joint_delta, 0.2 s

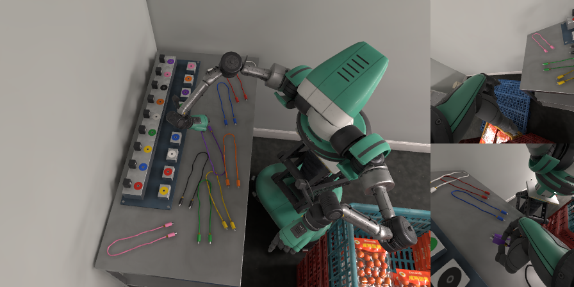R joints 124 44 -131 72 -56 113 43, 468 -371 73, -10 -28 -95, -95 31 1, 2, tips 18 34 106, 18 58 108, 6 45 62, -11 43 56, -22 42 51. L joints 113 65 -61 101 81 -97 33, 519 310 316, 0 0 -100, -100 0 0, 72, tips 15 12 123, 16 -105 124, 6 -43 74, -10 -40 66, -22 -39 60. Torso joints 191. Base. Camera 846 467 1412, -25 -45 -86, -86 51 -2

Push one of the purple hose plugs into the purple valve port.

R511547520486541493510498t501512493i503486492m500499500r500500500l501499501 L500500500500500500500499t500500500i500500500m500500500r500500501l500500500 B500500500
